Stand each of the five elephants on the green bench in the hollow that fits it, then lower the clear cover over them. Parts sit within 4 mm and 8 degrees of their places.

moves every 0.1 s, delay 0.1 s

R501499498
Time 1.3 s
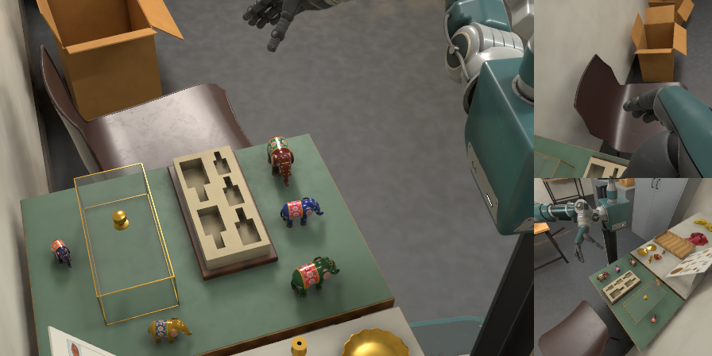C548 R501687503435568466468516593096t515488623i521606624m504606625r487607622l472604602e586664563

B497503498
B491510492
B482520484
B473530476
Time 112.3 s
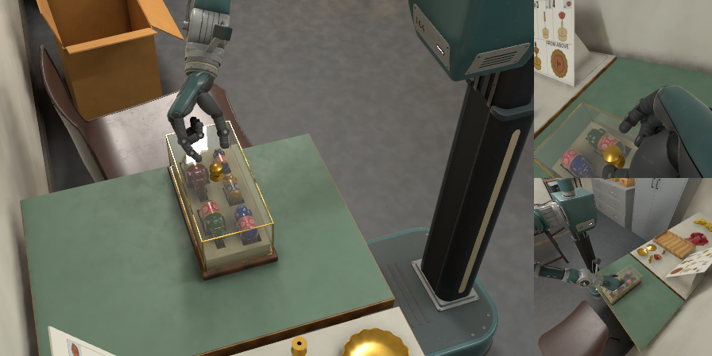C548 R474726477542567438416502445025t515519624i515575625m506543574r490540566l478539559e497645580

R488479520e510479509
R488480520e511490515
R489483517e510495515
R494489510e506498509
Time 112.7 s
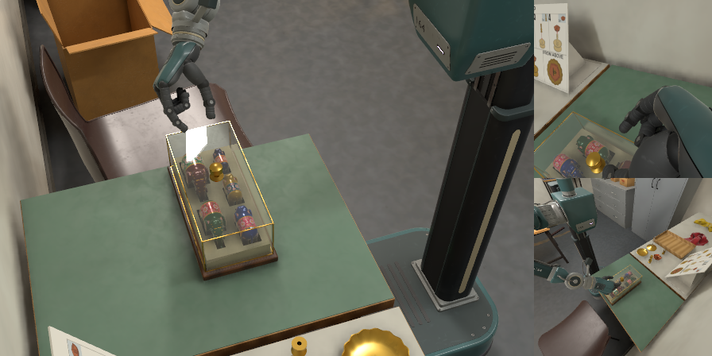C548 R469718485542567438416502445025t515519624i515575625m506543574r490540566l478539559e502639586

Re501500502
R501499499
hold
hold
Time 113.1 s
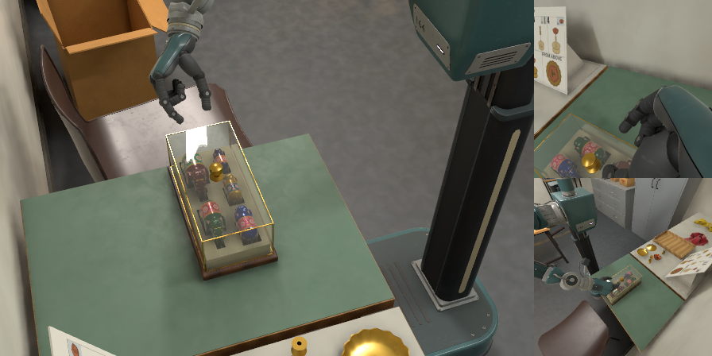C548 R468717486542567439417502445025t515519624i515575625m506543574r490540566l478539559e502639587

hold
hold
R501499499
hold
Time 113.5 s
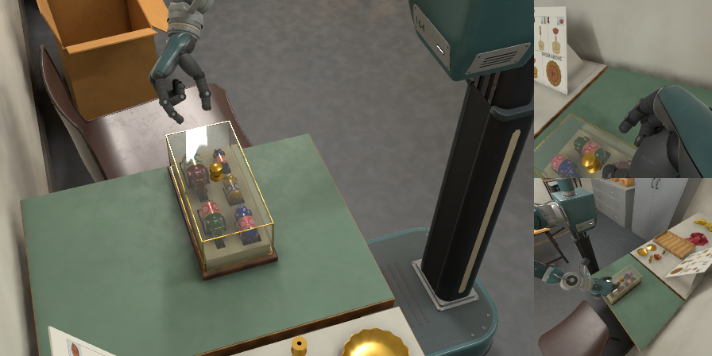C548 R468717486542567439416502445025t515519624i515575625m506543574r490540566l478539559e502639587

hold
hold
hold
hold
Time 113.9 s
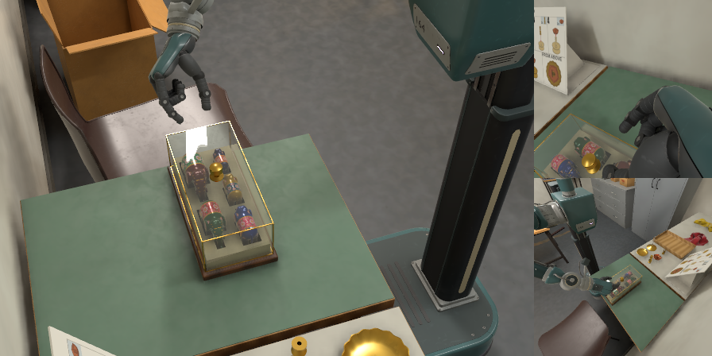C548 R468717486542567439416502445025t515519624i515575625m506543574r490540566l478539559e502639587

done
